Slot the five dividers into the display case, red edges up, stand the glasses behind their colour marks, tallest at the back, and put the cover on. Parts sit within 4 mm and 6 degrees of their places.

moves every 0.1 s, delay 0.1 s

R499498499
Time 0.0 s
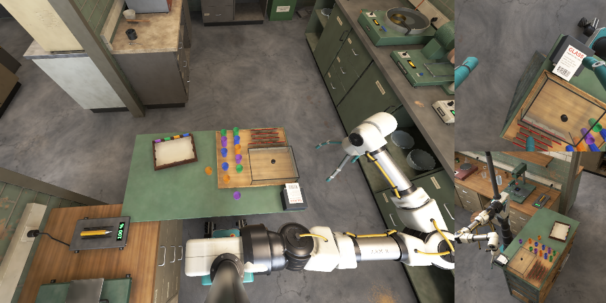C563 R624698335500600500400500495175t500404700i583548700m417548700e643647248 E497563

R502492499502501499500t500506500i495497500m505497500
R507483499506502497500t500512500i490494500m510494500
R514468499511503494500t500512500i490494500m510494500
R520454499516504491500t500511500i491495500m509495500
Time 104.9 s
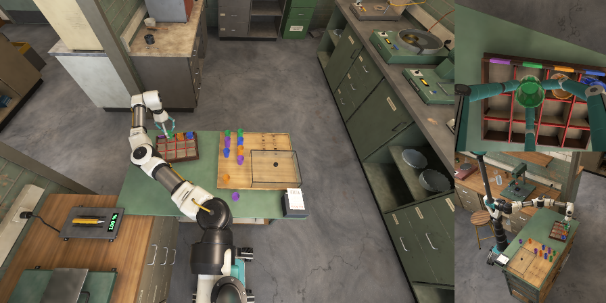C559 R405739431500600500597500476038t500475698i521513699m477513699e418665341 E412558

hold
R502505498t499511497i485492495m518490494
R502512498t499508498i488494496m515491495
R502519498t499507498i490495497m513493496
R501522498t499506499i492496498m511493497
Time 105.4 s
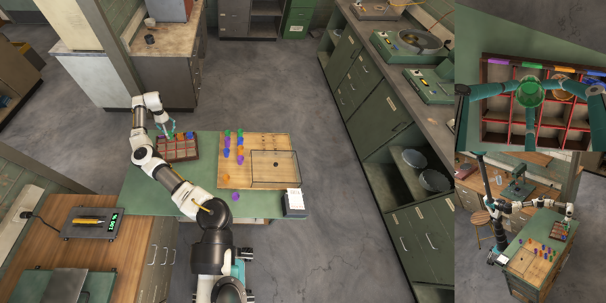C559 R405741431500600500597500476039t500475699i522513699m477513699e418666341 E412558

R502521498t499505499i493497498m510494497
R502518498
R502512498500500501500t500505499i494497498m509495497
R501506498i494498499
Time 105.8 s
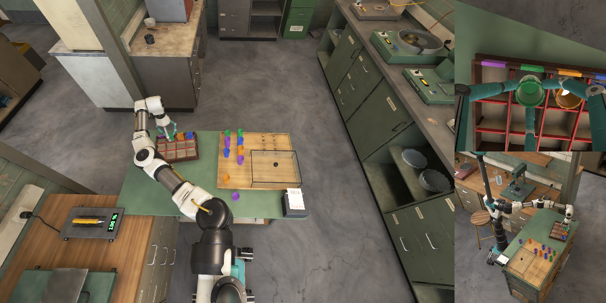C559 R406748431500600500597500476040t500474699i522513699m477513699e419670341 E412558

R501502498t500504500m508495498
Rt500504499
Ri494498499
hold
hold
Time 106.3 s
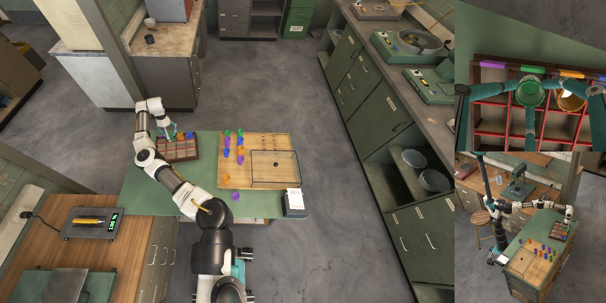C559 R405750431500600500597500476040t500474699i523514699m477513699e419671341 E412558

R502498498t500502500i497499500m504498499
R502497498t500500501i500499500m500500501
R501496498t500499500i501500500m499500500
R501495498t500499500i501501500m499501500
R501489498t500498499i502502499m498501499
R502484498t500497500i502502500m498501500
R502485498t500495500i505503500m496502500
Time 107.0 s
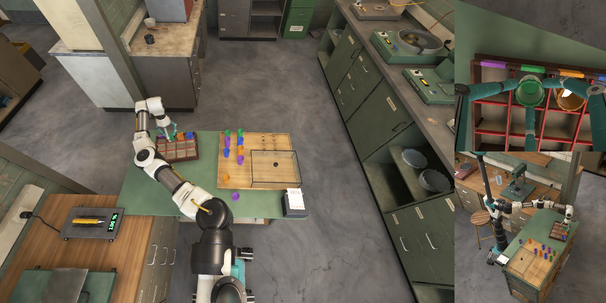C559 R405749431500600500597500476044t500472699i525514699m475515699e419671341 E412558

Rt500495500m496502500
hold
hold
hold
